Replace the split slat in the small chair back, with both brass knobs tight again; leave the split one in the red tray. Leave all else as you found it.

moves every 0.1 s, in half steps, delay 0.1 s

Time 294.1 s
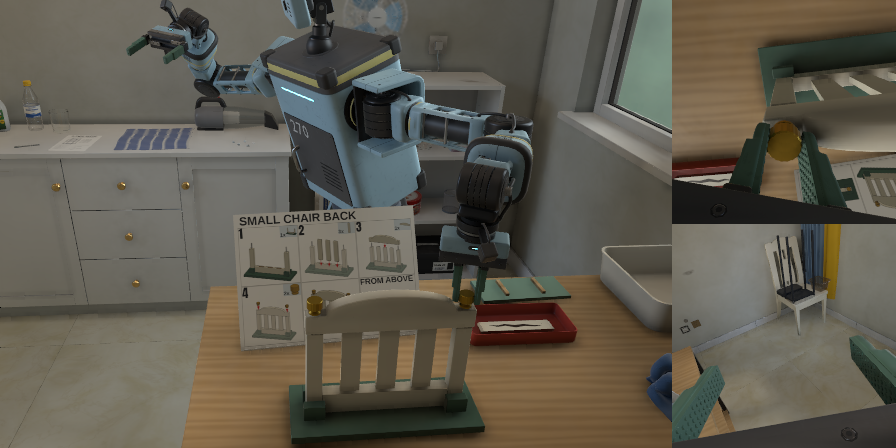C526 R376568642461528413408491538110e396605747 L563640464499600500403499523026e593588536

L502502500502500498511
hold
hold
hold
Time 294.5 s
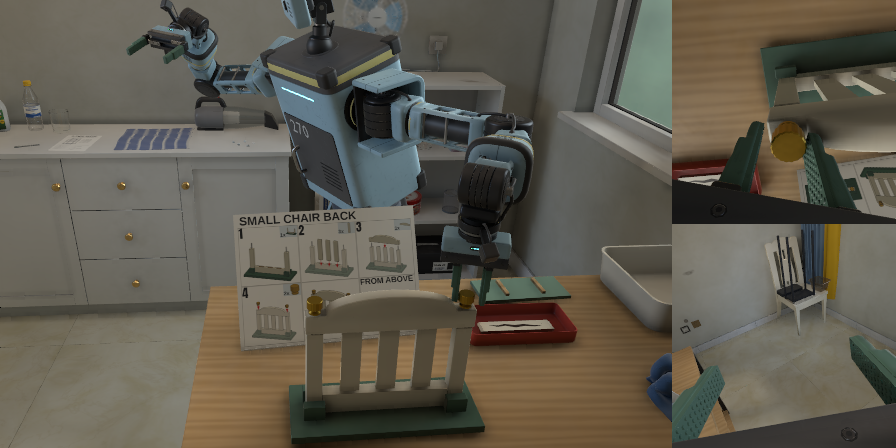C526 R376568642461528413408491538110e396605747 L564640464500600500403500523037e593588536

L494502501500496500500
L494502501500460500500
L494502499500416500500
L495502497498392500500
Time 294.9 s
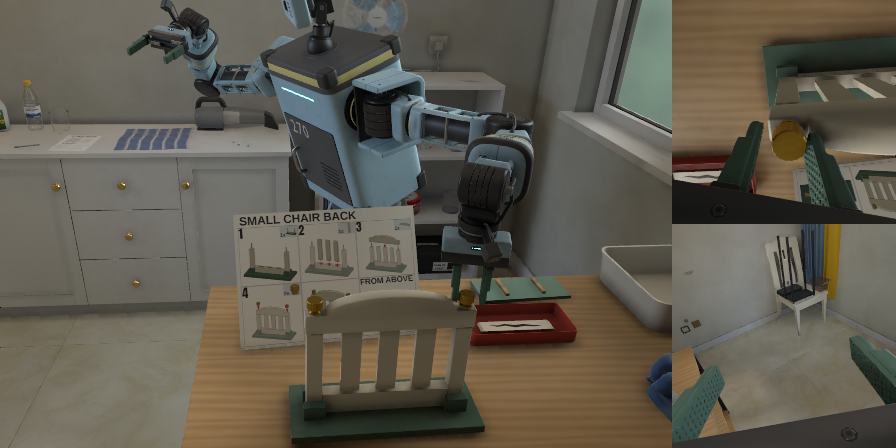C526 R376568642461528413408491538110e396605747 L564640465500600500401500511037e593588536

L497504495498382500500e500504498
L499504494498382498500
L499506494500384498500
L500504498500384498500
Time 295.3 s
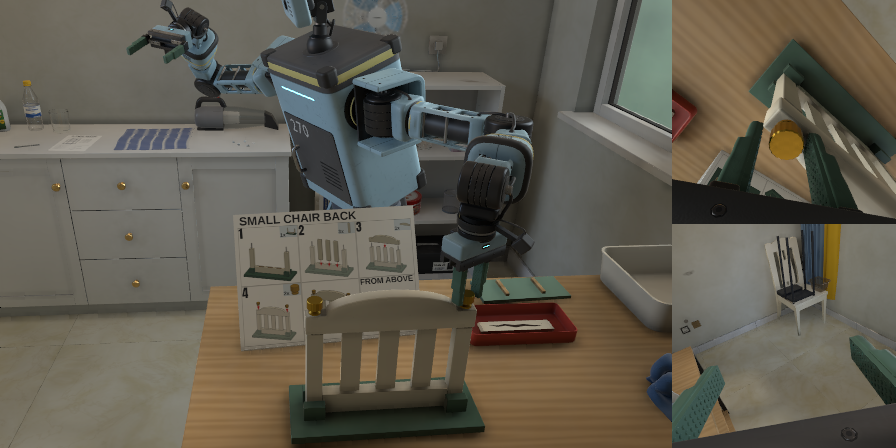C526 R376568642461528412408491538110e396605747 L563640464499600500425500434037e592588536

L500500500498382498500
L500498500498384498500e500504500
L500500500498384500500
L498500500498384500500
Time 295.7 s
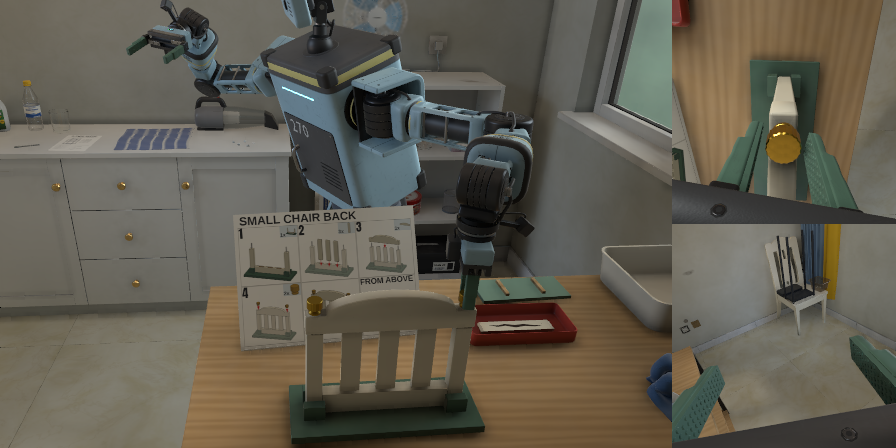C526 R376568642461528413408491538110e396605747 L564640464500600500502500400037e592587536

L500500500500384500500
L500500500500384500500e500502500
L500500500500382498500
L500500500500382498500
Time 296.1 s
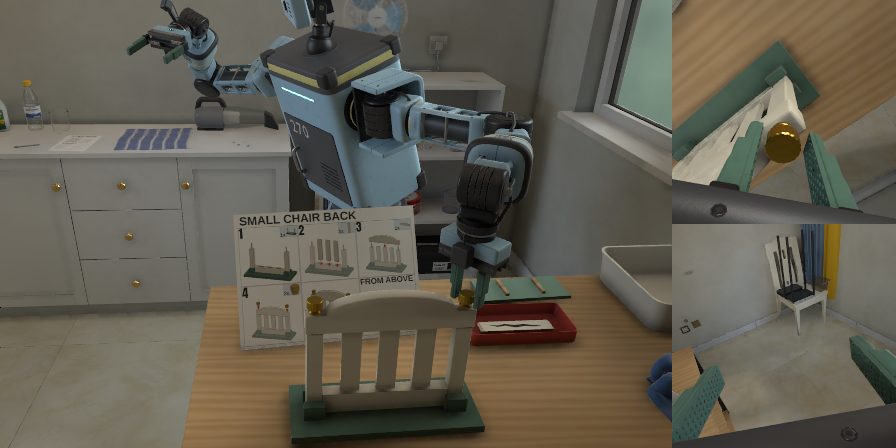C526 R376568642461528413408491538110e396605747 L563640464500600500578500437037e593587536

L497504495498384500500
L497504495498384500500e500504500
L499506496498384498500
L501506496498384498500
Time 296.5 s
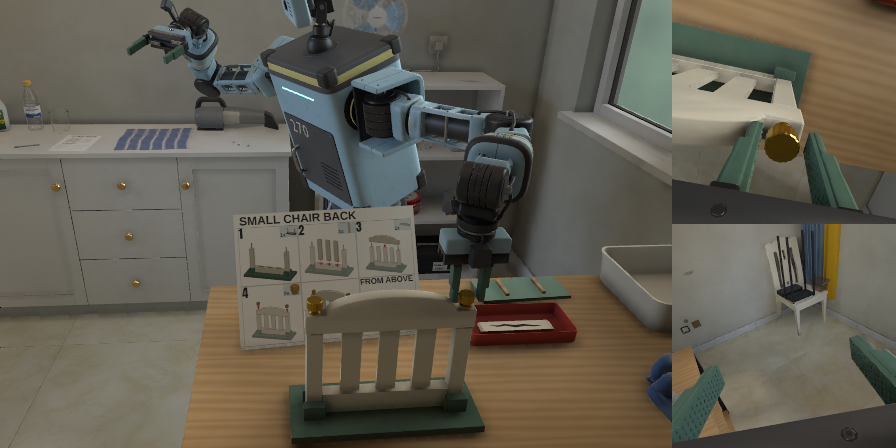C526 R376568642461528413408491538110e396605747 L563639465500600500598500520037e593587536

L501506496500382498500
L501506496500382498500e497502497
L502504498498384498500
L500500500498384498500
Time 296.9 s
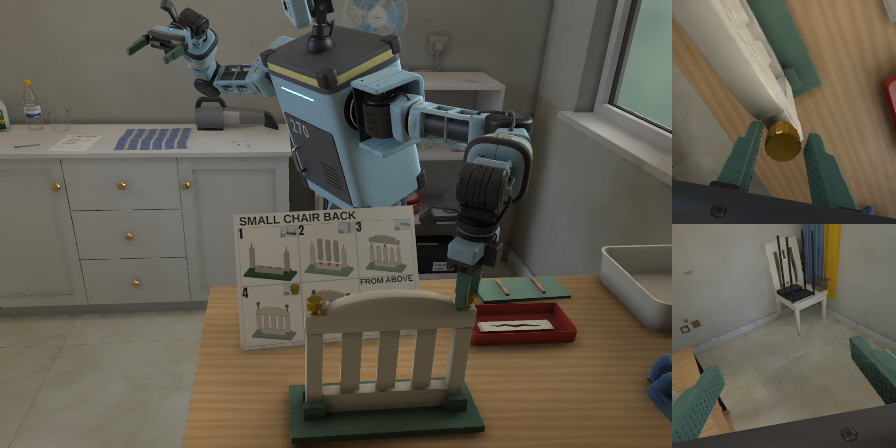C526 R376568642461528413408491538110e396605747 L563640464500600500548500588037e592587536

L500498502500384498500
L500498500500384498500e497504497
L500500500498386498500
L500502498498410500500
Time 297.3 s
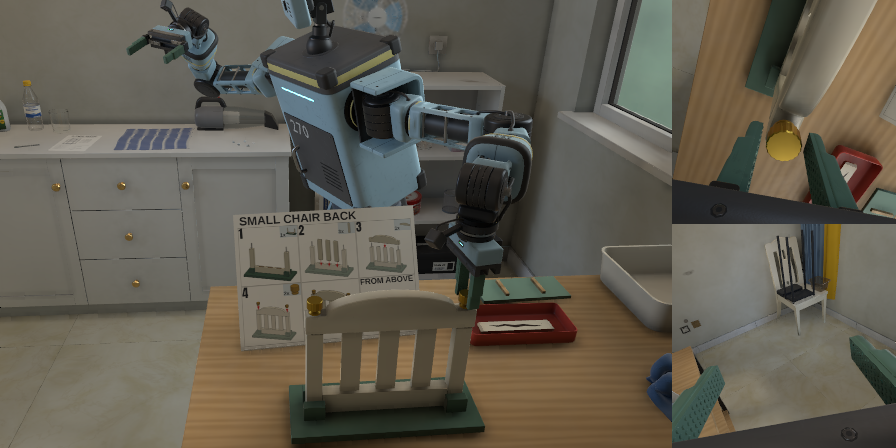C526 R376568642461528413408491538110e395605747 L563640464501600501464500593037e592587536

L500500500500444500479
L500500500500472500500
L500500500
hold
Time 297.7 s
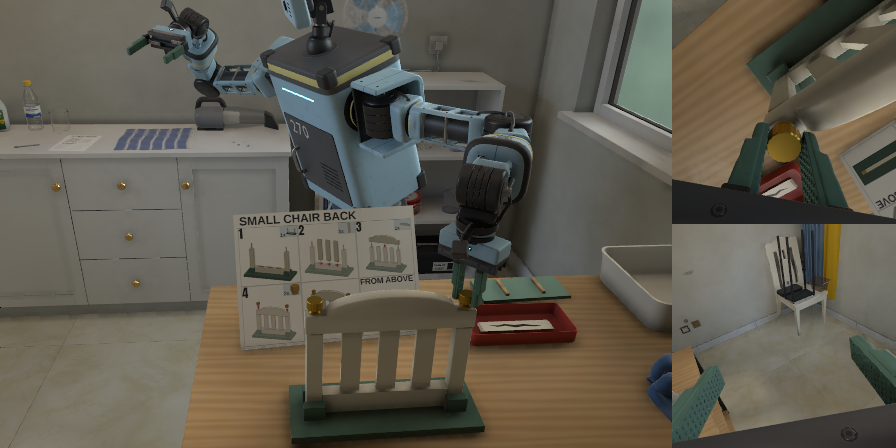C526 R376568642461528413408491538110e395605747 L563640464500600501425500566027e592587536

L502500500500504500500
L502500500500540500500
L502500500500588500500
L500500500500612502500e502506502
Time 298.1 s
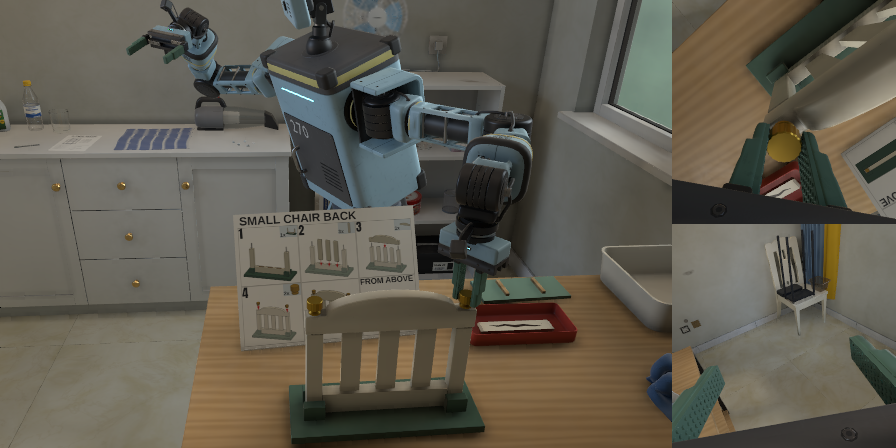C526 R376568642461528413408491538110e395605747 L563640464500600500433500574026e592587536

L500500500502618502500
L500500500502620502500
L500500500502620502500
L500500500502618502500
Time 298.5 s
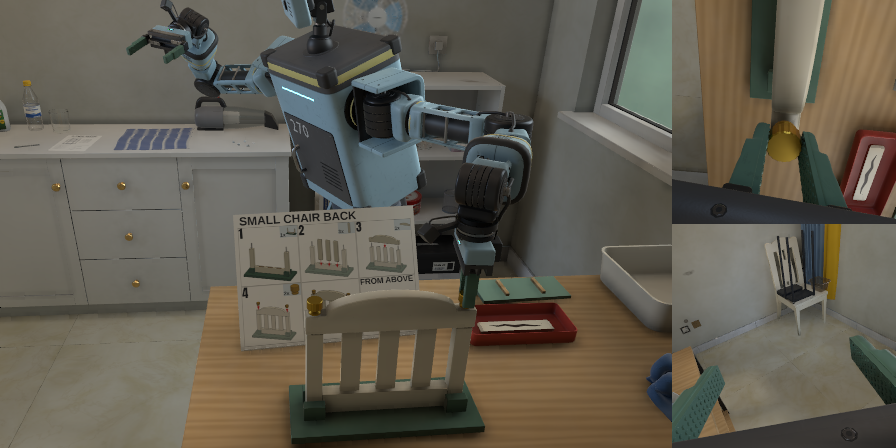C526 R376568642461528413408491538110e396605747 L563640464501600499513501599026e593587536

L500500500504618501500e497506497
L500500500504616499500
L500500502504616499500
L502500502504614499500
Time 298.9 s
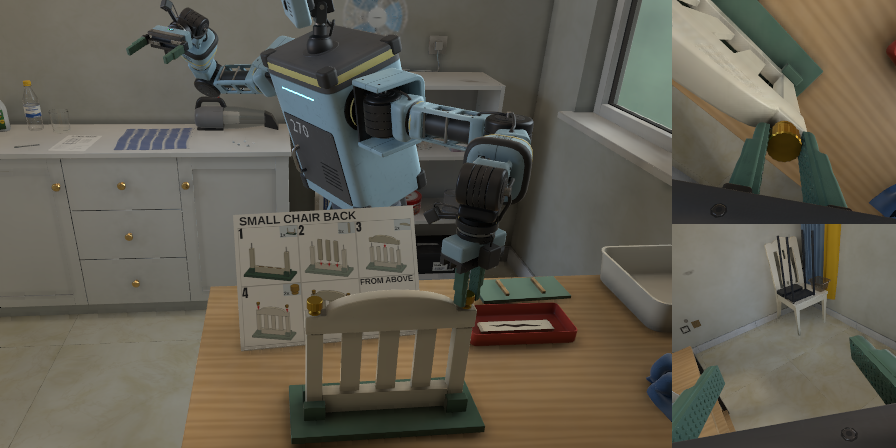C526 R376568642461528413408491538110e396605747 L563640464500600499585501553026e593587536

L500500502502614500500
L502500502502612500500e500506500
L502500502502612500500
L501502504503626497500
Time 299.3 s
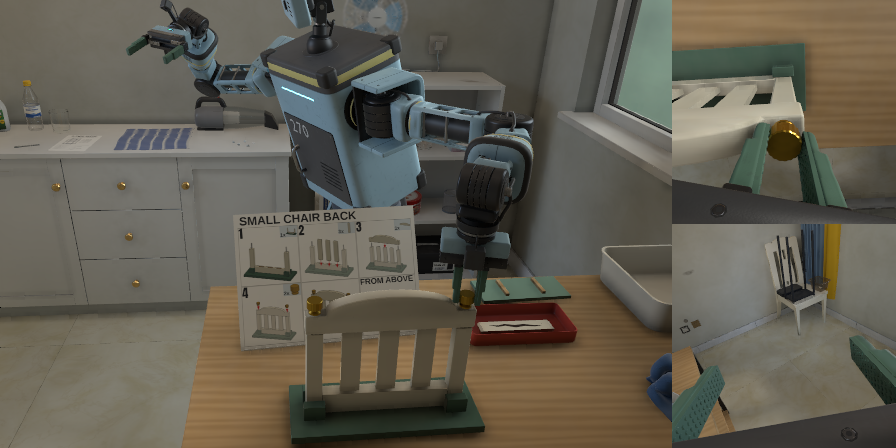C526 R376568642461528413408491538110e396605747 L563640464499600498597501476026e593587536

L504502507507636494500
L505502505507620496500
L505502503504614499500e497506497
L507502503502614500500
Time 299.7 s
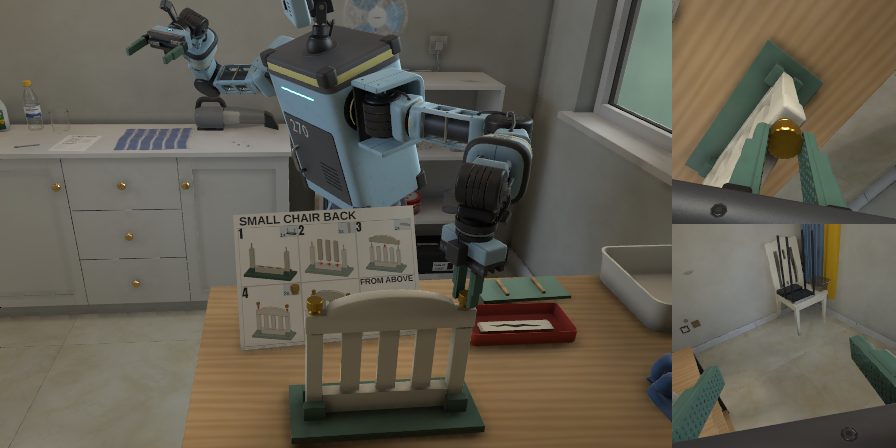C526 R375568642461528413408491538110e396605747 L562640464499600499541500409026e593587536

L506502501502612500500
L508502500502612500500
L508502498502612500500
L508502498502614498500e497504497
